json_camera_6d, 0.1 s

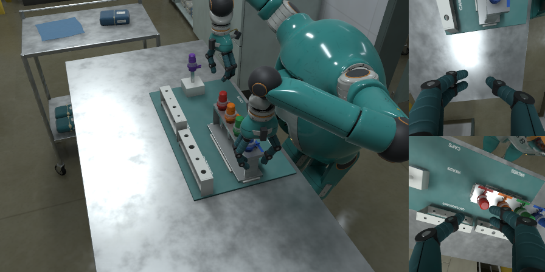R 53 -214 1311, 1 78 63, 66 47 -59, 44, tips 0 -31 145, 12 30 147, -12 31 147. L 129 62 989, 0 76 65, 99 -10 12, 32, tips 0 25 145, 12 -24 147, -12 -24 146. Base. Camera 945, 0 -76 -65
{"right": {"position": [0.053, -0.214, 1.311], "rotation": [0.753, -0.419, 0.507, 0.658, 0.473, -0.587], "gripper": 0.044, "thumb": [0.000, -0.031, 0.145], "index": [0.012, 0.030, 0.147], "middle": [-0.012, 0.031, 0.147]}, "left": {"position": [0.129, 0.062, 0.989], "rotation": [-0.154, -0.644, 0.749, 0.988, -0.097, 0.120], "gripper": 0.032, "thumb": [0.000, 0.025, 0.145], "index": [0.012, -0.024, 0.147], "middle": [-0.012, -0.024, 0.146]}, "base": [0.000, 0.000, 0.000]}

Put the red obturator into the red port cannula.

{"right": {"position": [0.044, -0.247, 1.300], "rotation": [0.680, -0.475, 0.558, 0.733, 0.437, -0.522], "gripper": 0.045, "thumb": [0.000, -0.032, 0.145], "index": [0.012, 0.030, 0.147], "middle": [-0.012, 0.031, 0.147]}, "left": {"position": [0.129, 0.062, 0.989], "rotation": [-0.154, -0.644, 0.749, 0.988, -0.097, 0.120], "gripper": 0.032, "thumb": [0.000, 0.025, 0.145], "index": [0.012, -0.024, 0.146], "middle": [-0.012, -0.024, 0.146]}, "base": [0.000, 0.000, 0.000]}
